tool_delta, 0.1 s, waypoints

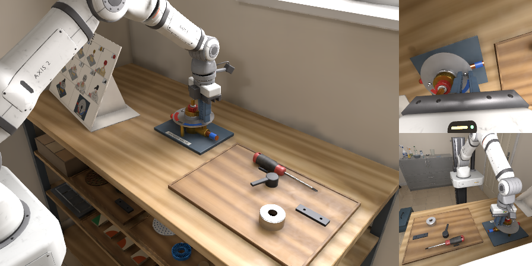R 11 558 1013, 1 100 1, 55 1 -84, 13. Base. Camera 639, 0 52 85, 100 1 0

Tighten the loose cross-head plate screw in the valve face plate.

R500500500500500501500 B500500500
